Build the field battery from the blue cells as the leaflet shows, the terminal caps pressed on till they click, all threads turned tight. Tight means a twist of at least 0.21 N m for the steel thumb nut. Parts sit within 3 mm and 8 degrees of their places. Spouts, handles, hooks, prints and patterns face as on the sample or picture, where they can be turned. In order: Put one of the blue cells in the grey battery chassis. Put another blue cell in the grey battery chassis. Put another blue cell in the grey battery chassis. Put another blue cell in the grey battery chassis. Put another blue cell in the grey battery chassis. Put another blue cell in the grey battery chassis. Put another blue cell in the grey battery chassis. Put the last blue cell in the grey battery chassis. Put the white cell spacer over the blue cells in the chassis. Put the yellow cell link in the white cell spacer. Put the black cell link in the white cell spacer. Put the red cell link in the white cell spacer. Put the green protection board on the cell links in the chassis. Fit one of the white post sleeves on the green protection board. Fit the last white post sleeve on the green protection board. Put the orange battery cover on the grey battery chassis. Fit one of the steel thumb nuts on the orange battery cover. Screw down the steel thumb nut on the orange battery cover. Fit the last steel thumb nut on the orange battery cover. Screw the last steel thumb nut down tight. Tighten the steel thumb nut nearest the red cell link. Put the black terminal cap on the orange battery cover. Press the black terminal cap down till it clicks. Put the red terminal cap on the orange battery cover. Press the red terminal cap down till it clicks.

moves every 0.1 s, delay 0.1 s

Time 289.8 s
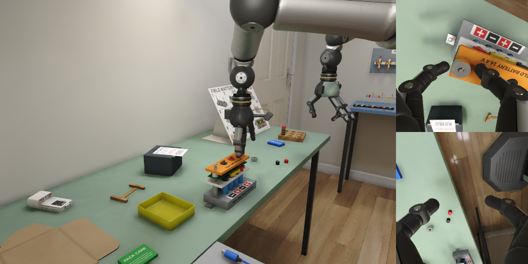C516 R629564524500600500565500424062t500459638i523602629m500539640r477601631e692462548 L534575462501600500464500407035t500527645i523398629m500474647r477397629e529477394

L501498500500502501500t500495500m500506500
L501498500500503500500t500495500m500506500
L501499501500508500500t500495500m500506500
L500499500500524500500t500495500m500501500
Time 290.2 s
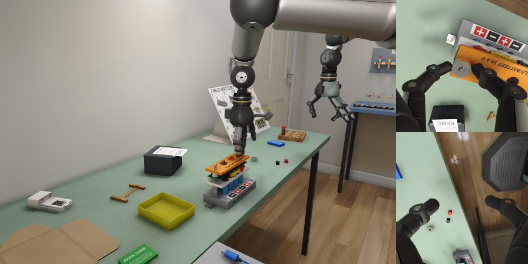C516 R629564524500600500565500424062t500459638i523602629m500539640r477601631e692462548 L534575462501600500460500408026t500523645i523398629m500479647r477397629e529477394

L500499499501541500500t500499500m500502499e501494502
L501499499501549499500t500495498i500502502m500510496r500501501
L501499500501550500500t500490496i500505504m500520492r500504504
L501499500500550500500t500485494i500506505m500525489r500506505e501493505
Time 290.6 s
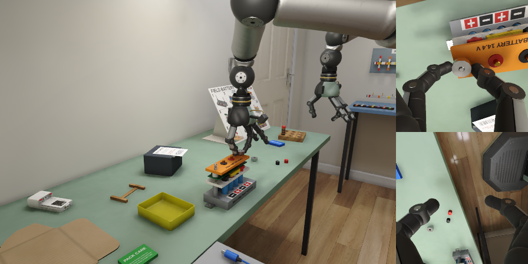C516 R629564524500600500565500424062t500459638i523602629m500539640r477601631e692462548 L534575463501600500415501448023t500521645i523398630m500480647r477398629e530475395

L501498499500551500500i500506505m500524490r500507506
L501498499501550500500i500506505r500506505
L501498499501550500500i500506505r500506505e502492504
L500498499501550500500i500507505r500507505
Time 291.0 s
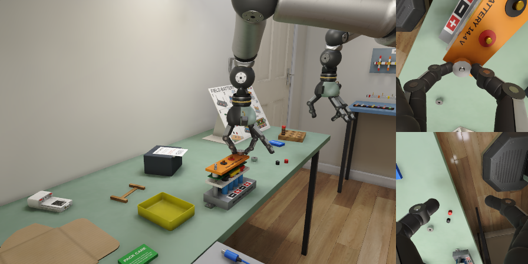C516 R629564524500600500565500424062t500459638i523602629m500539640r477601631e692462548 L534575463501600500402501522021t500520645i523405635m500482646r477405635e530472396

L500498499501550500500i500507504
L501498500501550500500i500507504e500501503
L500499499500550500500i500507504r500503502
L500499499500551500500i500507504r500503502
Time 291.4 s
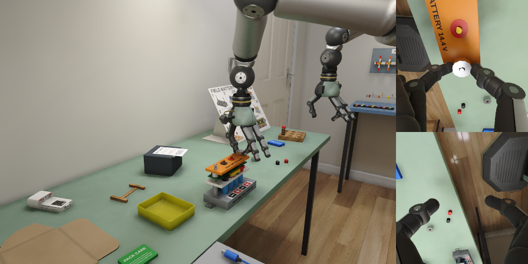C516 R629563524500600500565500424062t500459638i523602629m500539640r477601631e692462548 L534575463501600500445500583021t500520645i523413641m500482646r477410639e530470396

L501498500501550500500e500502502
L500498499501550500500
L500498499501550499500i500503501
L501498500501550500500e500500502
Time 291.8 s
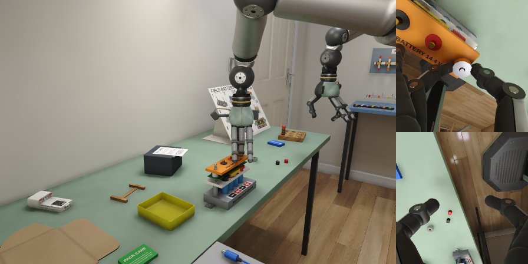C516 R629564524500600500565500424062t500459638i523602629m500539640r477601631e692462548 L534575463502600500518500598021t500520645i523419644m500482646r477413641e530470396

L500498500501550500500
L500498500501551500500i500501500
L501498500501551500500
L501498500501550500500
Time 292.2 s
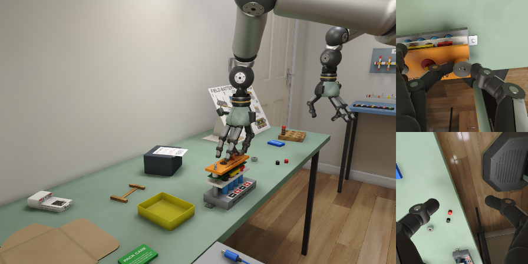C516 R629564524500600500565500424062t500459638i523602629m500539640r477601631e692462548 L534575462502600500581499558021t500520645i523422645m500482646r477414642e531469397

L501499500500496500500
L501498500500474500500
hold
hold
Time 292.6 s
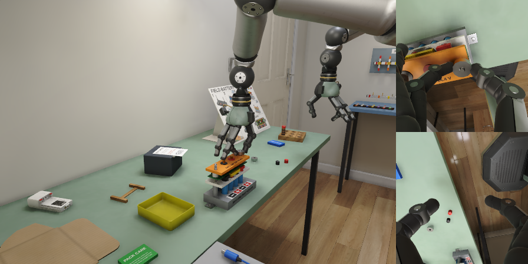C516 R629564524500600500565500424062t500459638i523602629m500539640r477601631e692462548 L534575463501600499585499553021t500520645i523422645m500482647r477413641e531469398

hold
Lt500488495m500520492
Lt500495498m500508497
Lt500501500m500500501
Lm500499500
Lt500501500
Lt500501500m500500499
Lt500502500m500499499
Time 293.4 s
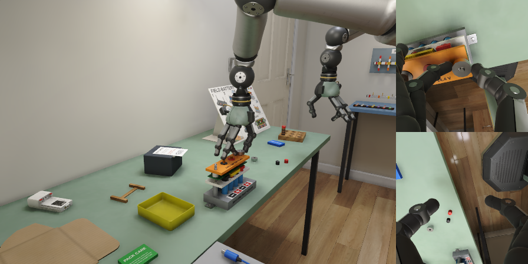C516 R629564524500600500565500424062t500459638i523602629m500539640r477601631e692462548 L534575463501600499585499553025t500522645i523422645m500479647r477413641e531469398

Lt500506500i500494497m500494499r500497498
Lt500506500i500485492m500493499r500489492
Li500483491m500495500r500489492
Li500487492r500490492
Li500489492r500492493
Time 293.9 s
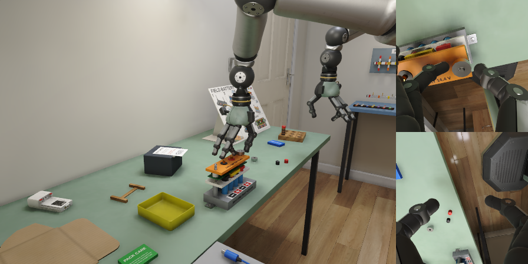C516 R629564524500600500565500424062t500459638i523602629m500539640r477601631e692462548 L534575463501600500584499554036t500527645i523410639m500474646r477406636e531469397

L501499499i500495495
L501492499i500495496
L502483500500498500500i500496497
L507481504500488500500
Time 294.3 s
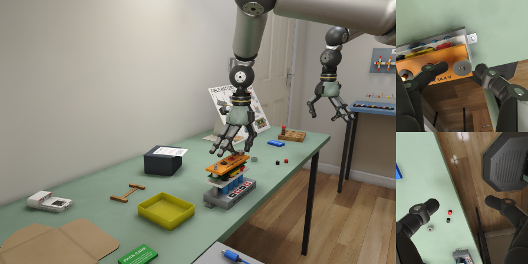C516 R629564524500600500565500424062t500459638i523602629m500539640r477601631e692462548 L534574463501600499584499554037t500528645i523403634m500473646r477398630e531468397

L514485508500477500500i500496496e502494508
L519494512500471501500e502498514
L522501515500469501500i500496496e501505518
L523507514500469500500i500498498e501508520
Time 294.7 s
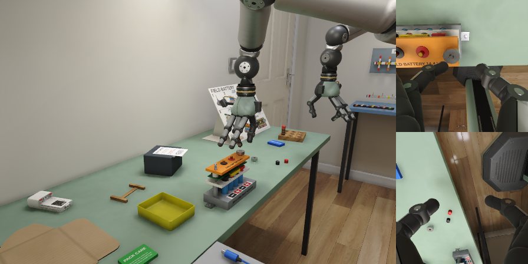C516 R629564524500600500565500424062t500459638i523602629m500539640r477601631e691462548 L539568466501600500565499576037t500528645i523401633m500473646r477398629e532466399

L522508514500469500500
L521509514500469500500
L520510515500469501500
L518511517500469501500i500498498
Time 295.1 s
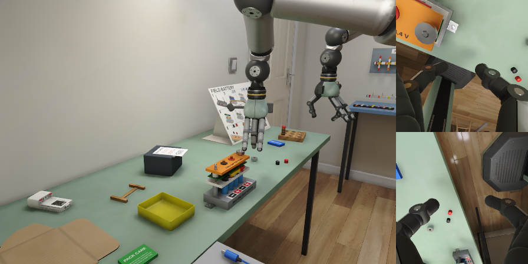C516 R629564524500600500565500424062t500459638i523602629m500539640r477601631e691462548 L549572473501600500522499597037t500528645i523402634m500473646r477398629e532470407

L515511518500469500500
L513512520500469500500
L511512521500469500500
L509511522500469501500e508512525
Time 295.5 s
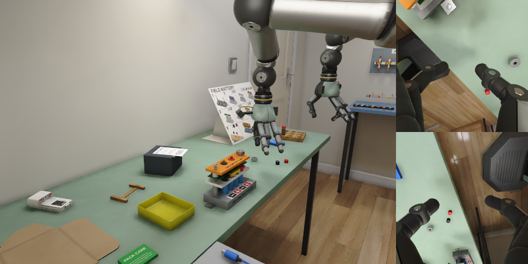C516 R629564524500600500565500424062t500459638i523602629m500539640r477601631e691462548 L555577481500600500475500597037t500528645i523404635m500473646r477398629e534476417

L508511522501469501500e509511524
L506511523501469501500
L504511523500469500500
L503511524500469500500
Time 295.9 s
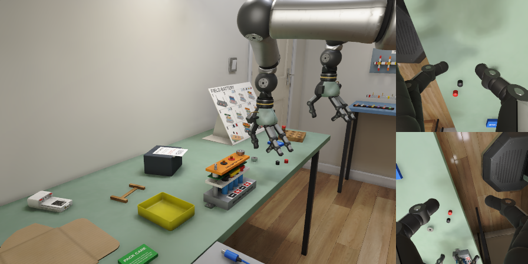C516 R629564524500600500565500424062t500459638i523602629m500539640r477601631e691462548 L558582490500600500438500579037t500528645i523404635m500473646r477398629e538481427

L502511524500469500500
L501511524500469501500
L500511523500469501500e516509523
L499510523501469501500e516505523
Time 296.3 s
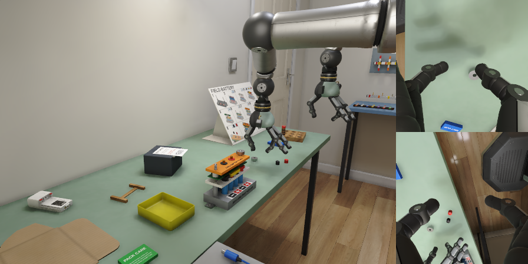C516 R629564524500600500565500424062t500459638i523602629m500539640r477601631e691462548 L559588502500600499407500536037t500528645i523404635m500473646r477398629e543488437

L499509524501469500500e517508521
L499509521500473500500
L499508517500477500500
L499504510501486500500
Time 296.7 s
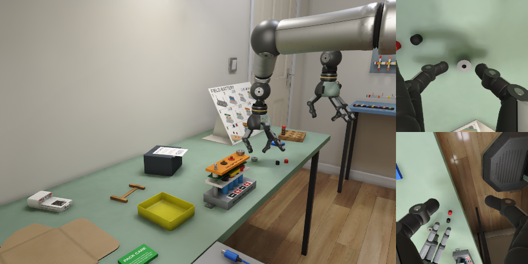C516 R629564524500600500565500424062t500459638i523602629m500539640r477601631e692462548 L559593513500600499400500491037t500528645i523404635m500473646r477398629e550491446

L499500502501495501500
L500499499
L500499498500500500500
hold
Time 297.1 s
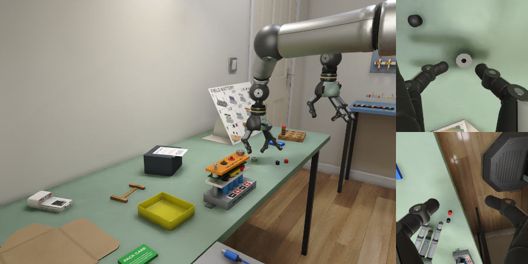C516 R629564524500600500565500424062t500459638i523602629m500539640r477601631e692462548 L559594516500600500402500478037t500528645i523404635m500473646r477398629e552493448

hold
L499504500500501500500
L497510502
L497514501
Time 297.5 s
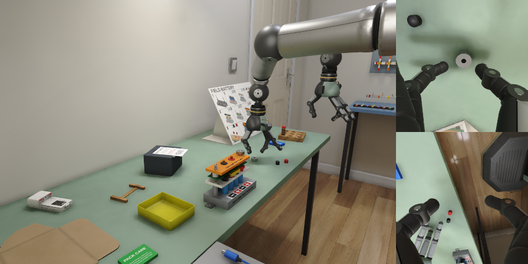C516 R629564524500600500565500424062t500459638i523602629m500539640r477601631e692462548 L558595516500600500402500479037t500528645i523404635m500473646r477398629e553494449

L498514500
L500511499
L500508499
hold
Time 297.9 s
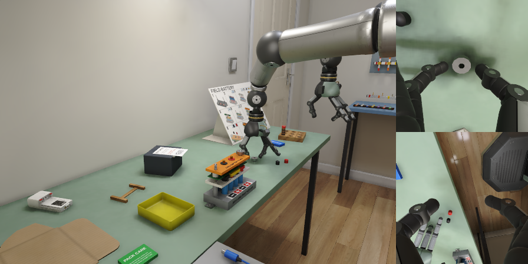C516 R629564524500600500565500424062t500459638i523602629m500539640r477601631e692462548 L557601516500600499402500479037t500528645i523404635m500473646r477398629e555498450

hold
hold
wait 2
L500499498
hold
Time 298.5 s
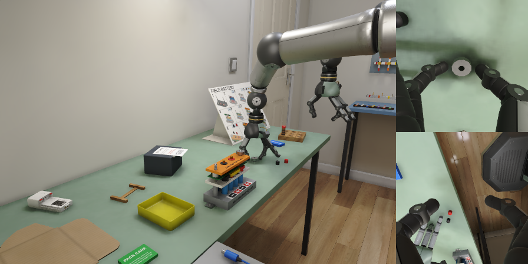C516 R629564524500600500565500424062t500459638i523602629m500539640r477601631e692462548 L557602517500600499402500479037t500528645i523404635m500473646r477398629e555498450

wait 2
Lt500497500i500493494m500502500
Lt500495500m500505500
hold
Lt500495500m500505500
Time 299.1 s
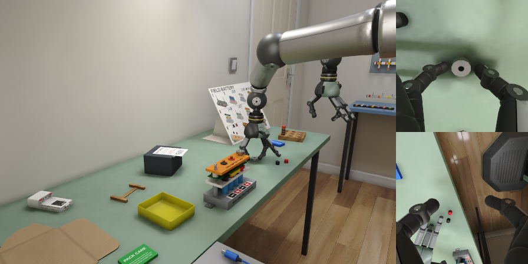C516 R629564524500600500565500424062t500459638i523602629m500539640r477601631e692462548 L557602516500600499402500479032t500526645i523401632m500476646r477398629e555498450

Lt500495500m500505500
Lt500495500m500505500
Lt500495500m500501500
Lt500497499m500506498r500501501
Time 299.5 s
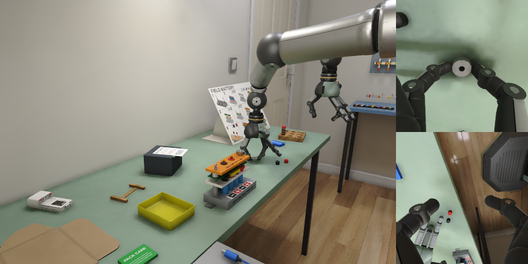C516 R629564524500600500565500424062t500459638i523602629m500539640r477601631e692462548 L557602516500600499402500479025t500521645i523399631m500479647r477398629e555498450

Lt500493497i500501501m500513495r500505504
Lt500489495i500505504m500521492r500506505
L500496499i500507506m500519493r500506505
L500488498t500488496i500508506m500519493r500506505
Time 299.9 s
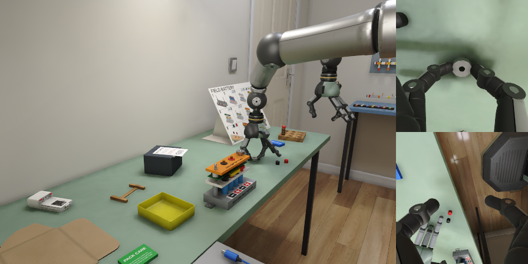C516 R629564524500600500565500424062t500459638i523602629m500539640r477601631e692462548 L557602516500600499402500479022t500520645i523401632m500481646r477401632e555498450

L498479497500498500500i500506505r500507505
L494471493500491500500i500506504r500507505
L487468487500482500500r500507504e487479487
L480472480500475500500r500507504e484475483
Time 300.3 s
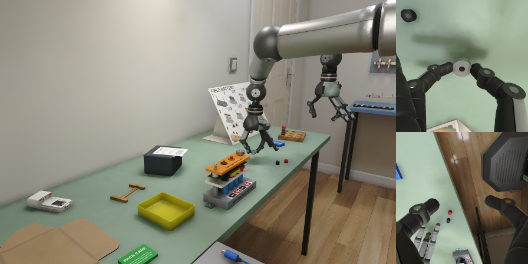C516 R629564524500600500565500424062t500459638i523602629m500539640r477601631e692462548 L555592515500600500405500469021t500520644i523411640m500481646r477409638e552494448

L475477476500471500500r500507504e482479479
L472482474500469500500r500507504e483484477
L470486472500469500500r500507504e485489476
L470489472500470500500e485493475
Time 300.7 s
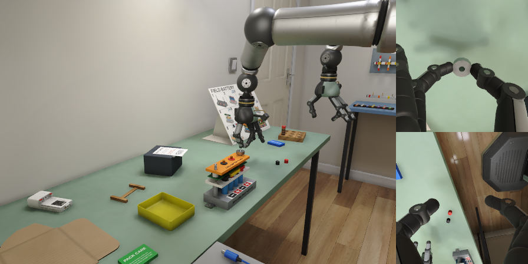C516 R629563524500600500565500424062t500459638i523602629m500539640r477601631e692462548 L543583505500600500427500431021t500520644i523416643m500481646r477417643e544484438

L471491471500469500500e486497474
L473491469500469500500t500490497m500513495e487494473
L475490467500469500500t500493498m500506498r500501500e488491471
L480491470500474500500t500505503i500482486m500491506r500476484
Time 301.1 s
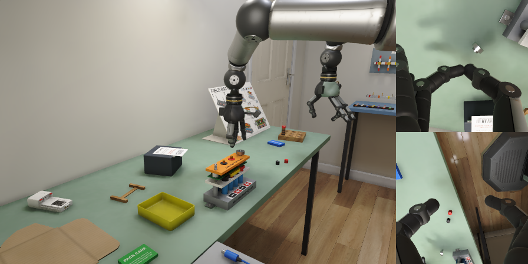C516 R629564524500600500565500424062t500459638i523602629m500539640r477601631e692462548 L531579492500600500467500406000t500511642i523416643m500497641r477421645e536481425

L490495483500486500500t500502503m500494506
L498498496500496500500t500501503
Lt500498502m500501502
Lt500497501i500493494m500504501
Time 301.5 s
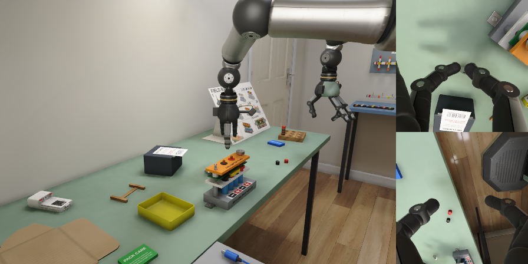C516 R629563524500600500565500424062t500459638i523602629m500539640r477601631e692462548 L526577486500600501485501401005t500513644i523404635m500490646r477400631e533479417

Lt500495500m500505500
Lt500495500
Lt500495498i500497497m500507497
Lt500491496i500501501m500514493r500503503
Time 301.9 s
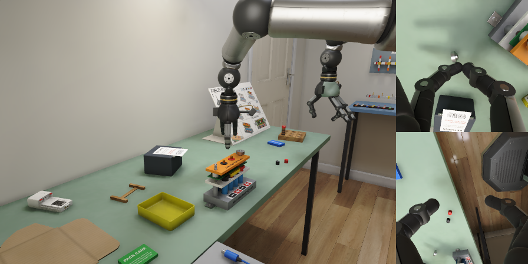C516 R629564524500600500565500424062t500459638i523602629m500539640r477601631e692462548 L526578486500600500485500401000t500509645i523400631m500494647r477398629e534480417

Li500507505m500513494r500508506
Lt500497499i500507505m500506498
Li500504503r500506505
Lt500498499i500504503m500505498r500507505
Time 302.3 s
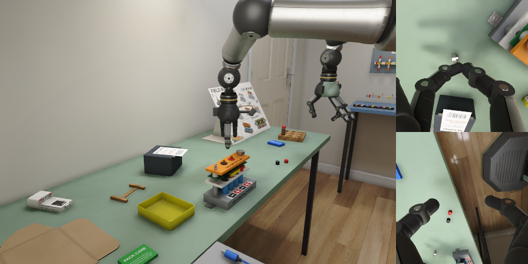C516 R629564524500600500565500424062t500459638i523602629m500539640r477601631e692462548 L526578486500600500485500401000t500508645i523406636m500494647r477405635e534480417

Li500504503r500505504
L499502500500498500500t500500499i500503502m500503498r500503502
L497508501500495500500t500508500i500496497m500493500r500496497
L495512501500492500500t500517500i500490492m500482500r500491493
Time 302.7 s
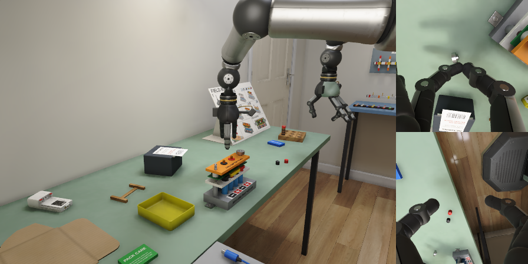C516 R629564524500600500565500424062t500459638i523602629m500539640r477601631e692462548 L526578486500600500487500401000t500509645i523409639m500494647r477409639e534480417

L494513501500491500500t500519500i500489491m500479500r500490492
L494512502500492500500i500492493r500492493
L494513502500492500500
L494513502500492501500t500503500m500497500
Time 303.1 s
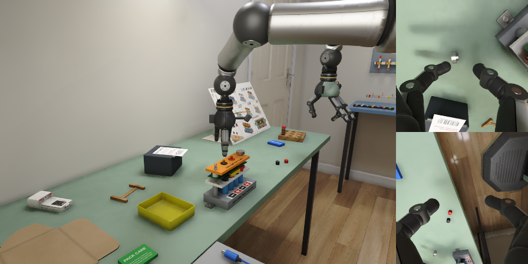C516 R629564524500600500565500424062t500459638i523602629m500539640r477601631e692462548 L523584487501600500498500400031t500525645i523399631m500477647r477400631e534484419

L494513502500491501500t500501500
L495512501500492500500
L494512501500492500500
L496509501500494500500
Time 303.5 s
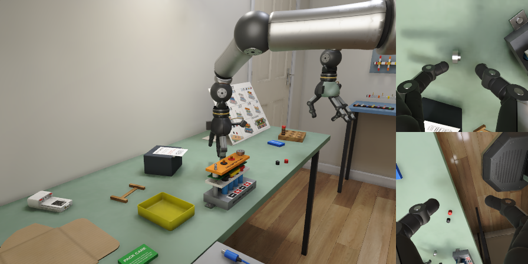C516 R629564524500600500565500424062t500459638i523602629m500539640r477601631e692462548 L520591488500600500512500401037t500528645i523398629m500474647r477398629e535488422

L499503500
L501500499
L501499499
hold
hold
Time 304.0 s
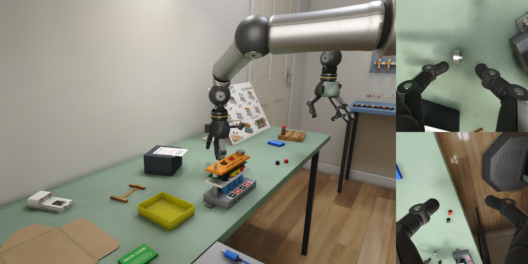C516 R629564524500600500565500424062t500459638i523602629m500539640r477601631e692462548 L519593489500600500516500401037t500528645i523398629m500474647r477398629e536490423

hold
L501499500
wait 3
L501506499
L501513499500500501500
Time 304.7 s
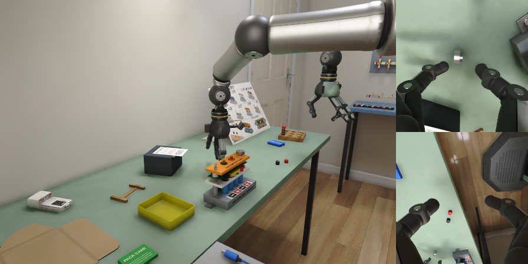C516 R629564524500600500565500424062t500459638i523602629m500539640r477601631e692462548 L519593489500600500516500401037t500528645i523398629m500474647r477398629e536490424

L501516499
L501514499
L501508496
L501501495
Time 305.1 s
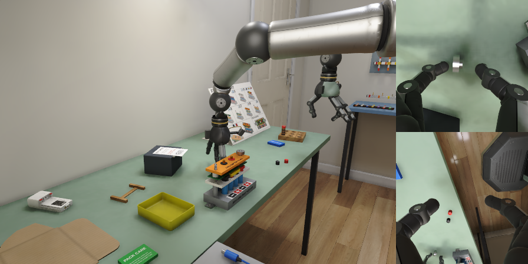C516 R629564524500600500565500424062t500459638i523602629m500539640r477601631e692462548 L519599489500600500516500401037t500528645i523398629m500474647r477398629e537494425

L502498494
L502497495
L501497495
L501496495
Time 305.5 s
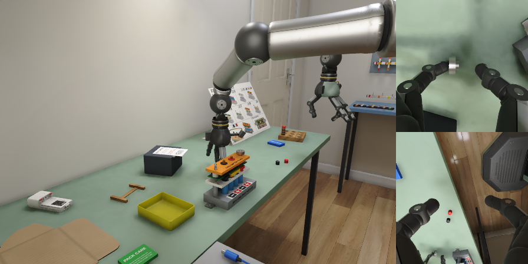C516 R629564524500600500565500424062t500459638i523602629m500539640r477601631e692462548 L519599487500600500516500401037t500528645i523398629m500474647r477398629e536494423

L502496495
L502497496
L501498497
hold
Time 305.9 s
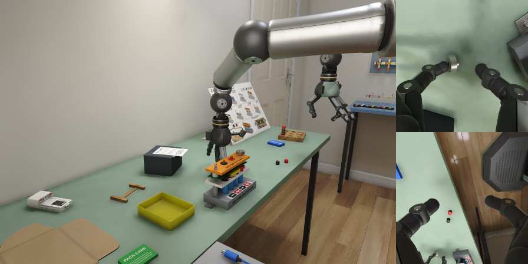C516 R629564524500600500565500424062t500459638i523602629m500539640r477601631e692462548 L519598485500600500516500401037t500528645i523398629m500474647r477398629e535493420

hold
hold
hold
L500499503
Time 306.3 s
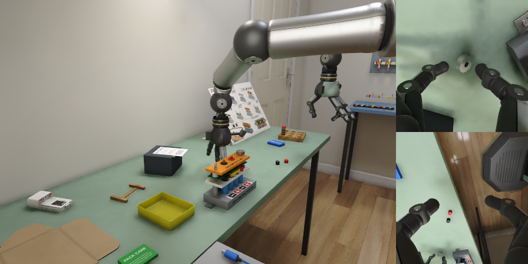C516 R629564524500600500565500424062t500459638i523602629m500539640r477601631e692462548 L519598485500600500516500401037t500528645i523398629m500474647r477398629e535493420

L499499507
L499499508
L499499507e506499511
L500499506e505499512
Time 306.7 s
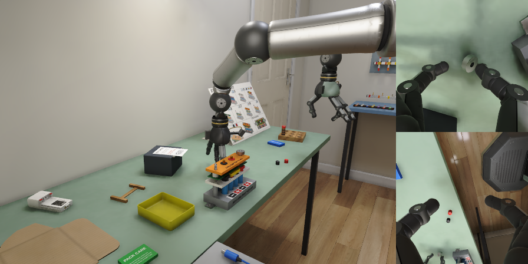C516 R629564524500600500565500424062t500459638i523602629m500539640r477601631e692462548 L519598487500600500516500401037t500528645i523398629m500474647r477398629e536494423

L500499505
L500500504
L500500503
L500499502
